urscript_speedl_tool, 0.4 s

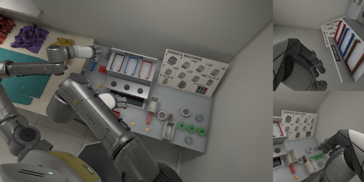R -117 692 176, 0 100 0, 94 0 35, 104, tips 9 -10 133, 25 112 135, 7 113 135, -11 113 131. L -233 872 553, 31 67 67, -95 19 24, 14, tips 16 -35 134, 26 -65 135, 7 -66 135, -11 -43 72. Base. Camera 1271, 0 94 33, 100 0 0

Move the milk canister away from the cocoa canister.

speedl(in_tool([0.000, 0.000, 0.000, 0.00, 0.00, 0.00]), a=5) # right
rq_move(0) # right
set_thumb([0.000, 0.000, 0.000]) # right
set_index([0.000, 0.000, 0.000]) # right
set_middle([0.000, 0.000, 0.000]) # right
set_ring([0.000, 0.000, 0.000]) # right
speedl(in_tool([0.041, 0.107, -0.084, -0.38, 0.75, -0.46]), a=5) # left
rq_move(221) # left
set_thumb([0.000, 0.000, 0.000]) # left
set_index([0.000, 0.000, 0.000]) # left
set_middle([0.000, 0.000, 0.000]) # left
set_ring([0.000, 0.000, 0.000]) # left
set_base([0.000, 0.000, 0.000])
